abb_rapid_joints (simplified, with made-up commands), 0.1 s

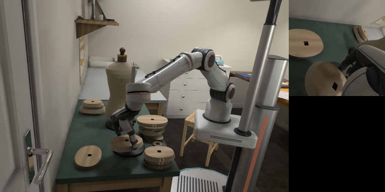R joints -57 49 60 -66 107 62, 503 473 112, -21 -16 -96, 77 -63 -7, 67, tips 23 7 177, 20 126 178, 9 64 89, -14 61 79, -31 60 72. Torso joints 445. Base. Camera 289 1287 608, 17 -93 -32, -98 -21 8
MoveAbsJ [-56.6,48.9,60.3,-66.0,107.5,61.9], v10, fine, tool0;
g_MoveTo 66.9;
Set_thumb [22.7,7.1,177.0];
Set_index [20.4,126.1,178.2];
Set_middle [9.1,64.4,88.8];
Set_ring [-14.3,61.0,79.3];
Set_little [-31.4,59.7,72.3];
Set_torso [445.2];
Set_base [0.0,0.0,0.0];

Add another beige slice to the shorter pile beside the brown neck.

MoveAbsJ [-56.9,48.6,60.5,-65.6,114.5,65.9], v150, fine, tool0;
g_MoveTo 51.7;
Set_thumb [25.1,50.3,171.9];
Set_index [25.1,82.4,173.2];
Set_middle [9.2,64.4,88.7];
Set_ring [-14.8,60.8,79.3];
Set_little [-30.8,59.6,72.5];
